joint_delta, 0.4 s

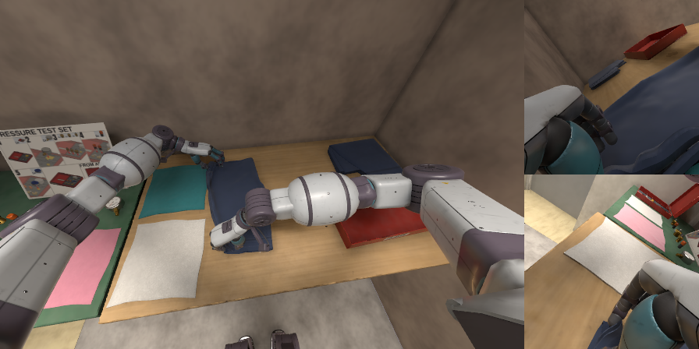R joints 73 37 -95 125 54 -49 0, 381 82 35, 0 -1 -100, 0 100 -1, 16, tips 21 33 153, 23 84 155, 9 54 93. L joints 69 33 -59 56 118 -71 -89, 783 159 43, 0 -35 -94, 1 94 -35, 50, tips 21 -22 153, 30 -93 155, 6 -93 155. Torso joints 525. Base. Camera 157 -9 696, 64 -7 -77, -12 -99 0

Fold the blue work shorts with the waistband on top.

R500496501498499499502499t500500500i500500500m500500500 L505505492511484506513501t499501500i500500500m500500500 B500500500
